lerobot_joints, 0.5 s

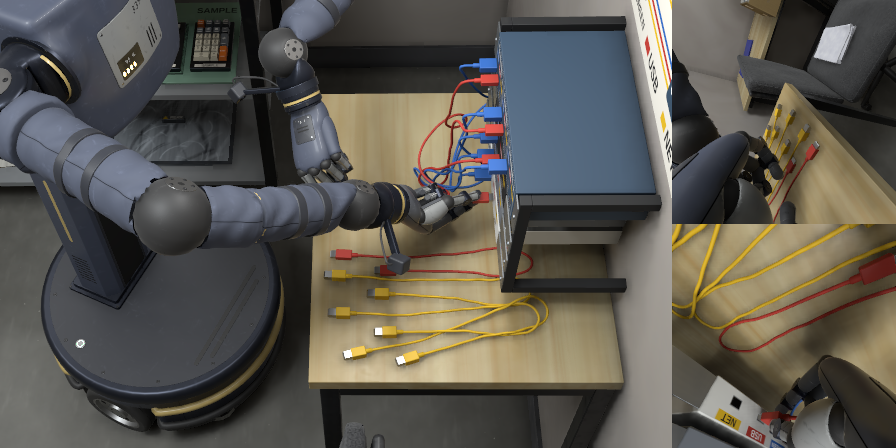R joints 100 16 -130 86 14 -5 -74, 657 58 95, 67 74 2, -11 12 -99, 0, tips 15 39 124, 16 57 126, 7 45 63, -10 42 56, -22 41 51. L joints 88 31 -101 129 36 -65 33, 453 3 93, 47 18 -87, -35 93 0, 13, tips 18 -27 106, 18 -67 107, 6 -44 74, -10 -40 66, -21 -39 59. Torso joints 647. Camera 886 -826 1394, -26 49 -84, 90 43 -3
{"right_j1.pos": 100.3, "right_j2.pos": 16.4, "right_j3.pos": -130.1, "right_j4.pos": 86.0, "right_j5.pos": 14.0, "right_j6.pos": -5.1, "right_j7.pos": -73.8, "right_grip.pos": 0, "right_thumb_x.pos": 15.0, "right_thumb_y.pos": 39.5, "right_thumb_z.pos": 124.0, "right_index_x.pos": 15.9, "right_index_y.pos": 56.6, "right_index_z.pos": 125.8, "right_middle_x.pos": 6.8, "right_middle_y.pos": 44.6, "right_middle_z.pos": 63.0, "right_ring_x.pos": -9.8, "right_ring_y.pos": 42.1, "right_ring_z.pos": 56.1, "right_little_x.pos": -21.8, "right_little_y.pos": 41.1, "right_little_z.pos": 51.4, "left_j1.pos": 88.3, "left_j2.pos": 30.9, "left_j3.pos": -100.6, "left_j4.pos": 128.5, "left_j5.pos": 36.5, "left_j6.pos": -64.8, "left_j7.pos": 32.7, "left_grip.pos": 14, "left_thumb_x.pos": 17.6, "left_thumb_y.pos": -27.2, "left_thumb_z.pos": 106.2, "left_index_x.pos": 17.9, "left_index_y.pos": -67.2, "left_index_z.pos": 107.1, "left_middle_x.pos": 5.7, "left_middle_y.pos": -43.6, "left_middle_z.pos": 73.8, "left_ring_x.pos": -9.8, "left_ring_y.pos": -40.4, "left_ring_z.pos": 65.8, "left_little_x.pos": -21.0, "left_little_y.pos": -38.9, "left_little_z.pos": 59.4, "t1.pos": 646.6}

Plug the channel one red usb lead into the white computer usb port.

{"right_j1.pos": 99.1, "right_j2.pos": 16.4, "right_j3.pos": -128.8, "right_j4.pos": 83.6, "right_j5.pos": 14.0, "right_j6.pos": -3.1, "right_j7.pos": -73.5, "right_grip.pos": 1, "right_thumb_x.pos": 19.9, "right_thumb_y.pos": 72.9, "right_thumb_z.pos": 106.9, "right_index_x.pos": 23.7, "right_index_y.pos": 21.4, "right_index_z.pos": 106.0, "right_middle_x.pos": 6.7, "right_middle_y.pos": 44.5, "right_middle_z.pos": 63.0, "right_ring_x.pos": -9.9, "right_ring_y.pos": 42.3, "right_ring_z.pos": 55.6, "right_little_x.pos": -21.4, "right_little_y.pos": 41.1, "right_little_z.pos": 51.5, "left_j1.pos": 88.3, "left_j2.pos": 31.1, "left_j3.pos": -100.6, "left_j4.pos": 128.3, "left_j5.pos": 36.5, "left_j6.pos": -64.4, "left_j7.pos": 32.5, "left_grip.pos": 14, "left_thumb_x.pos": 17.6, "left_thumb_y.pos": -27.0, "left_thumb_z.pos": 106.2, "left_index_x.pos": 17.9, "left_index_y.pos": -67.2, "left_index_z.pos": 107.1, "left_middle_x.pos": 5.7, "left_middle_y.pos": -44.0, "left_middle_z.pos": 73.1, "left_ring_x.pos": -9.8, "left_ring_y.pos": -40.6, "left_ring_z.pos": 65.8, "left_little_x.pos": -20.7, "left_little_y.pos": -38.9, "left_little_z.pos": 59.4, "t1.pos": 646.7}
